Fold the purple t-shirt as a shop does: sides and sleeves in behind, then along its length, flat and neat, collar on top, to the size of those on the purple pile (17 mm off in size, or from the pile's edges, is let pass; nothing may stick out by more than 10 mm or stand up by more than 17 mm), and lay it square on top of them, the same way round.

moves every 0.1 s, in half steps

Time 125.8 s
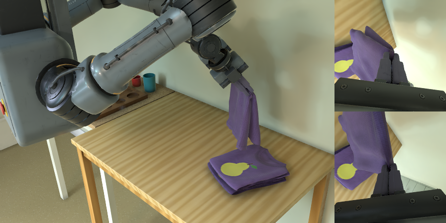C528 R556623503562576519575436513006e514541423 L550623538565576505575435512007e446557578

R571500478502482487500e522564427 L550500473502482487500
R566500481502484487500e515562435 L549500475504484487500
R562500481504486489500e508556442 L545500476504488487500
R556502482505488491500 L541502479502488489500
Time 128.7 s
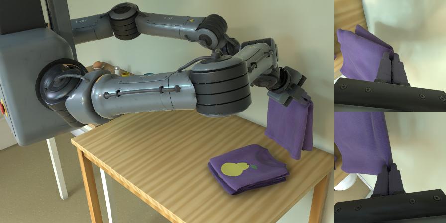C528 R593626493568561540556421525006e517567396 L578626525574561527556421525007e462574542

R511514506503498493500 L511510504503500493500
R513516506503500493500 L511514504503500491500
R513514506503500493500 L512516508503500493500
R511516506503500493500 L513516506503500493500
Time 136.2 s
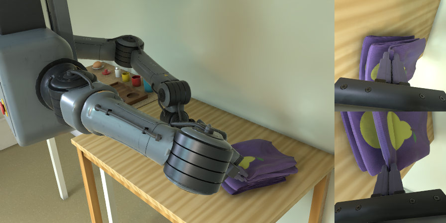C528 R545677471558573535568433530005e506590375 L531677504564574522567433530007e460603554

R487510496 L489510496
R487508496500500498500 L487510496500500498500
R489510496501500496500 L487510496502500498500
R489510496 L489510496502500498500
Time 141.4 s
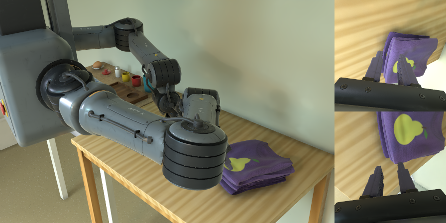C528 R530666464537589527582455536032e504586374 L515666497544589513581454536032e461588554

hold
R500500500
hold
R504500497500500502500 L503500504498500500500
R513498496503498504500 L506498511e500488512
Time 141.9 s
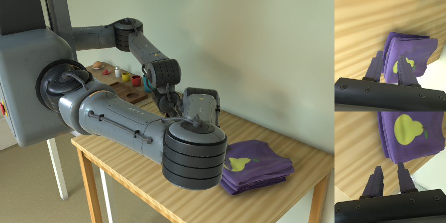C528 R530666464537589527582455536032e504586374 L515667497544589513581455536032e461588554

R521496494505496505500 L509496519498502498500e497476519
R527496493507496507500 L512496524497502496500e494468523
R529496493508496509497 L515496528495502497497e493478530
R533496492508496511500 L517496530495502497500e490488534
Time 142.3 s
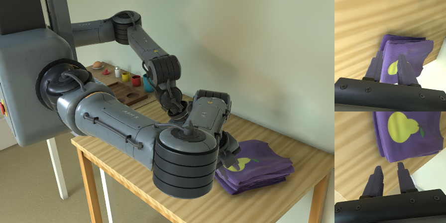C528 R535666463531589532583458537032e500587370 L518666502545588511581454536032e460583559

R539496493510494510500 L520496531493504497496
R541498491510494512500 L522498535493504497500
R545498492511494514500 L526498536493502497500
R549500492511492514500 L530500535493502497500
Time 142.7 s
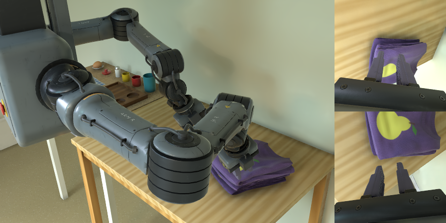C528 R544665461521589540585463537029e498587368 L523665510548588506581454536028e457583568

R552500495513492514496 L536500534493504495497
R554502497515494518500 L539502536493504495500
R558504496518494519500 L541504538493504495500
R562506497518494519500 L543506539493504495500
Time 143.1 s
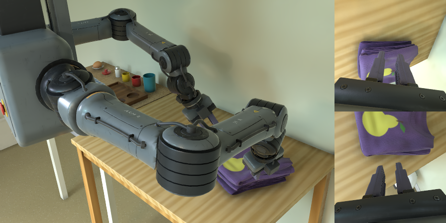C528 R557665460507586551587470539025e502586372 L531666517551586500580453537025e454585575

R561510500518494519497 L543510537493504495497e492506522
R560512504518494519500 L543512537493506495500
R554514505516494520500 L541512536493504495500
R548514508515494518500 L536514532495504497500
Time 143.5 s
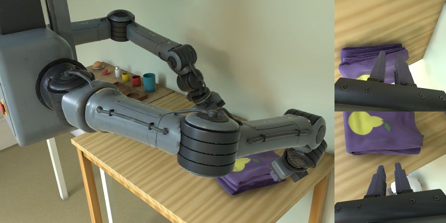C528 R569668461491578562589479540022e512586383 L541668526553584494580452536022e452587579

R542514509515496516500 L535512525495504497500
R538516510513498516500 L534514521495502497500
R533518513511498514500 L533514517497502496500
R529518513510498512500 L533514513497502496500
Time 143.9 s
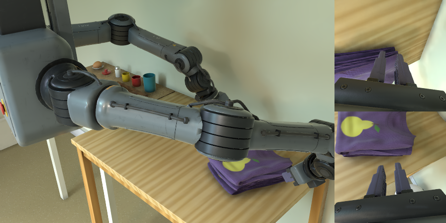C528 R578671463480570569590486540022e520590397 L548671530555583490580452536022e452590579

R524518512510498510500 L530514507
R520518511508500509500 L525514504498500498500
R518516509508500509500 L523512504497502496500
R516514509505500507500e509522539 L519512503
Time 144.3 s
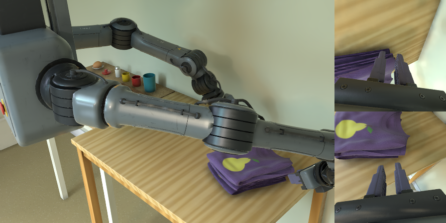C528 R583675465474563573591490540022e524596409 L554674532556582488579451536022e454594576

R510510509503500506500e504514526 L513508502
R505504503502500502500
L502500502
hold
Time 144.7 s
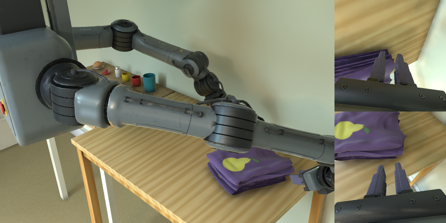C528 R584676466473561574591491540022e525598412 L556675532556582488579451536022e454594574

hold
R498504502 L502504498
R497510507498500502500 L501508496
R498514511499500504500 L501512494
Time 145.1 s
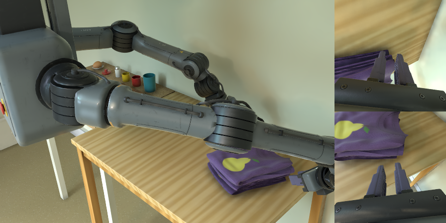C528 R584678467472562574591493540022e525598413 L556677531556582488579451536022e454595574

R496512513499500504503 L501514496
R496512513499500504500 L503516493
R496514513497500505500 L503518491
R494514515497498505500 L503516491
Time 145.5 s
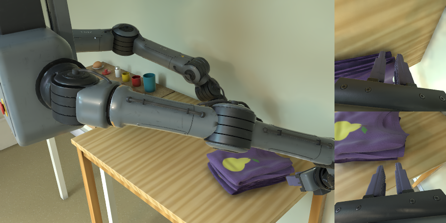C528 R583681470470562573591497541025e525601417 L557680530556582488579451536022e455597572

R494510515499500504500 L505516491502500498500
R493508515499500504500 L504516489
R492508514 L504516489
R493506515 L505512491
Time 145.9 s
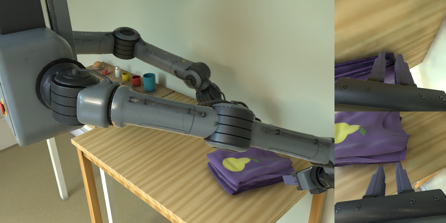C528 R581682474468562572591499541025e526602419 L558684528557581488579450535022e456600569

R493504517498500502504 L505510491
R494502513 L505510491
R494500513 L503508493
R496500511 L503506493
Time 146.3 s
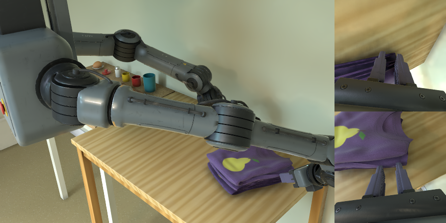C528 R580683477468562572591500541029e526602420 L559685526557581488579450535022e457601566

R496500511500500500504 L503504493
R496500511 Le501494496
R495500509 L500500498
R497500507
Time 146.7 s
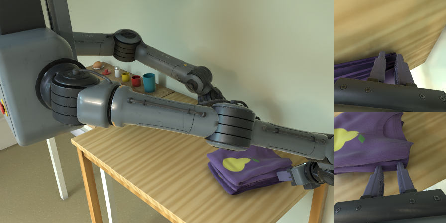C528 R579683479468562572591500541029e526602419 L559686525557581488579450535022e457601565

R497500505
R497500505
R499500504
R499500504
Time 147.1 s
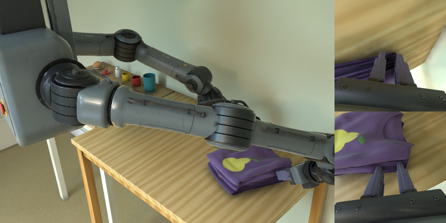C528 R579683480468562572591500541029e526601419 L559686525557581488579450535022e457601565

hold
R498502502
hold
hold
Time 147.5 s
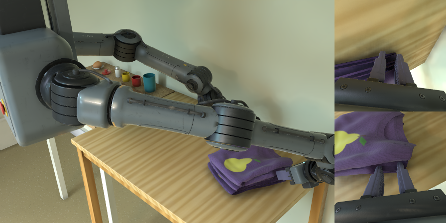C528 R579683480468562572591500541029e526601419 L559686525557581488579450535022e457601565

hold
hold
hold
hold
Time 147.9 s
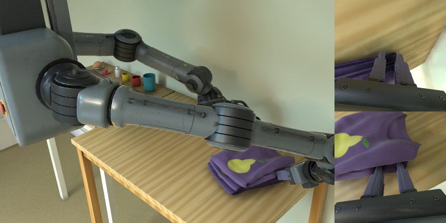C528 R579683480468562572591500541029e526601419 L559686525557581488579450535022e457601565

hold
hold
hold
hold
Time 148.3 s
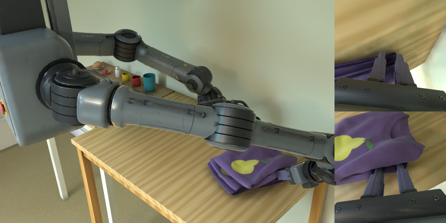C528 R579683480468562572591500541029e526601419 L559686525557581488579450535022e457601565

hold
hold
hold
hold
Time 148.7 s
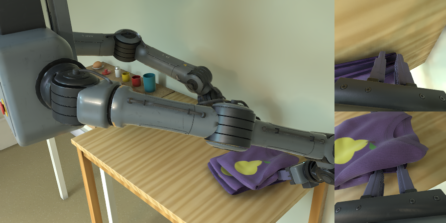C528 R579683480468562572591500541029e526601419 L559686525557581488579450535022e457601565

hold
hold
hold
hold
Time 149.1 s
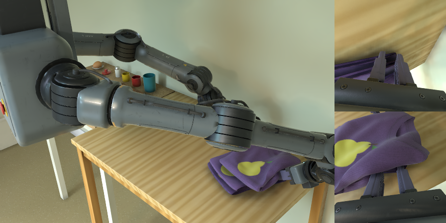C528 R579683480468562572591500541029e526601419 L559686525557581488579450535022e457601565

hold
hold
hold
hold
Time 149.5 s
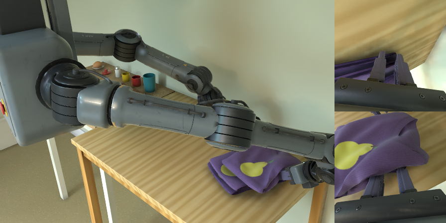C528 R579683480468562572591500541029e526601419 L559686525557581488579450535022e457601565

hold
hold
hold
hold
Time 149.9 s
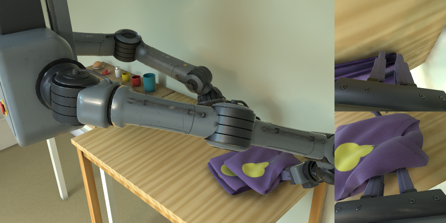C528 R579683480468562572591500541029e526601419 L559686525557581488579450535022e457601565

hold
hold
hold
hold
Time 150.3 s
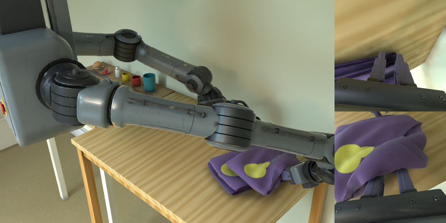C528 R579683480468562572591500541029e526601419 L559686525557581488579450535022e457601565

hold
hold
hold
hold
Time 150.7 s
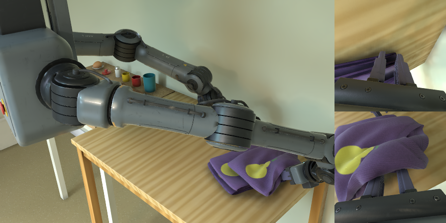C528 R579683480468562572591500541029e526601419 L559686525557581488579450535022e457601565

hold
hold
hold
hold
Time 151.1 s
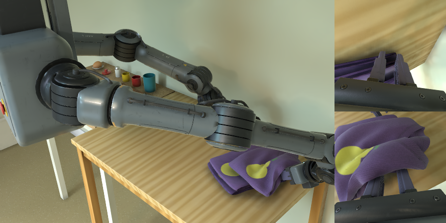C528 R579683480468562572591500541029e526601419 L559686525557581488579450535022e457601565

hold
hold
hold
hold
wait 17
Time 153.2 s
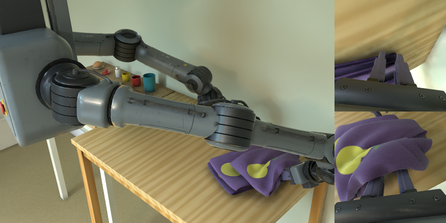C528 R579683480468562572591500541029e526601419 L559686525557581488579450535022e457601565

hold
hold
hold
hold
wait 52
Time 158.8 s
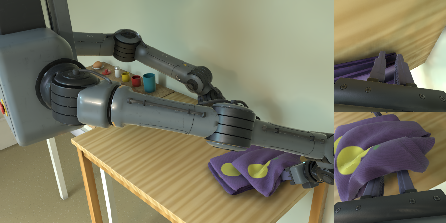C528 R579683480468562572591500541029e526601419 L559686526557581488579450535022e457601565

hold
hold
hold
hold
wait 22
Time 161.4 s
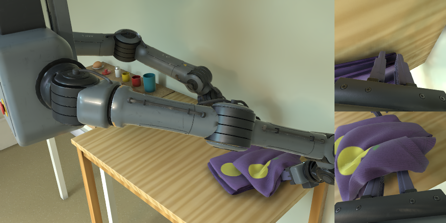C528 R579683480468562572591500541029e526601419 L559686526557581489579450535022e457601565

hold
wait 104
R501498496 L496494503
R505494491 L493486507
R506494487 L490480512
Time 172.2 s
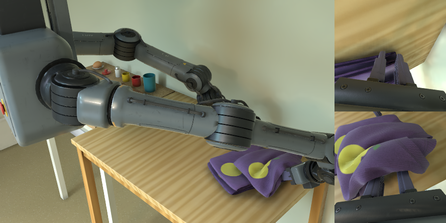C528 R579682479467562572591500541029e526601419 L558684526557581488579450535022e457600567

R507492483 L490478512498500500500
R509492480 L490480512
R509492482 L490480512
R507492485 L490482512
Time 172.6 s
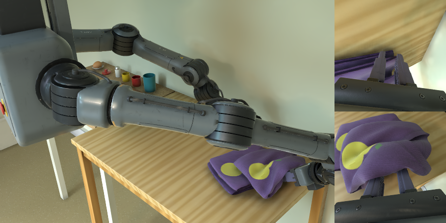C528 R581681475468562572591500541029e526600419 L556680528557581487579450536022e455597572

R506494485 L491484510
R505496491
L498496500
R500500500
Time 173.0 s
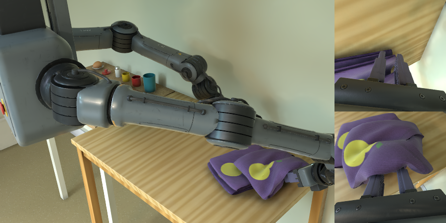C528 R582680473468562572591500541029e526600419 L554678530557581488579450536022e454596574

L500500500
hold
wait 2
R503502495
R509502490
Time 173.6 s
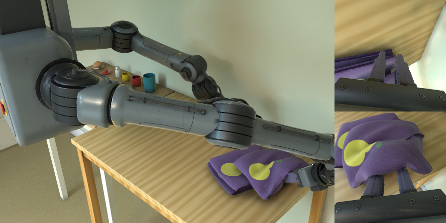C528 R582680473468562572591500541029e526600419 L554678530557581488579450536022e454596574

R510502488
R510502486
R511502484502500500500
R511502484
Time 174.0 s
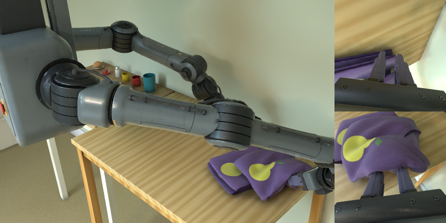C528 R584680469468561572591500541029e526603421 L554678530557581488579450536022e454596574

R511504482500502500500
R509502482
R509500480
R507500481
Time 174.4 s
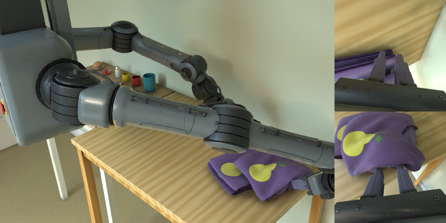C528 R586681465468561572591500540029e525605423 L554678530557581488579450536022e454596574

R505502479
R504502477
R502500477499500496500
R502500475497500492500
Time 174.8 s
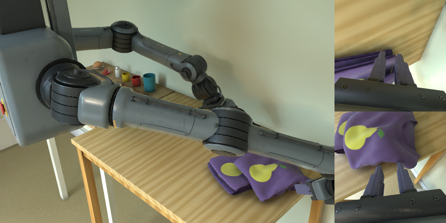C528 R587681461469562572591499540029e525606421 L554678530557581488579450536022e454596574

R497494470494502487500
R490492463491502483500
R481486459489500482500
R475486460488500480500
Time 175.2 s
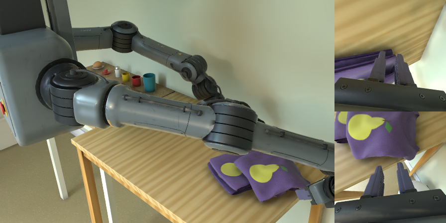C528 R585679453477569568591491540029e523594406 L554678530557581487579450536022e454596574

R469486463486504480500
R464486466486504478503
R455484473484504476500
R446486481484506476500
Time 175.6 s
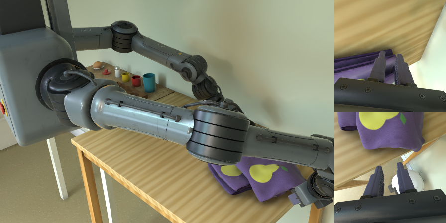C528 R577676446492579561590479539029e513585385 L554678530557581487579450536022e454596574

R443486487484506476500
R443486489484506476500
R450488494484506478500
R455494500484506478500
